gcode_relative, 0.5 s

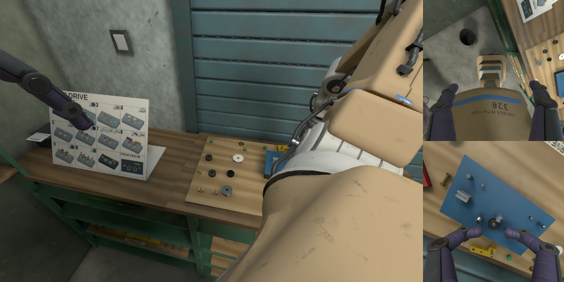R 57 -629 87, 0 0 -100, 65 76 0, 34, tips 0 -25 130, 0 25 130. L 280 -45 437, 0 0 -100, 0 -100 0, 126, tips 0 75 146, 0 -74 147. Base. Head -54 40. Camera 67 -73 543, 44 -62 -65, -81 -58 0

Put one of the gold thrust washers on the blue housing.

T1 G91 G1 X-114.0 Y50.9 Z-11.3 A0.2 B0.1 C15.6 S34.1
T2 G91 G1 X-0.4 Y-0.3 Z0.0
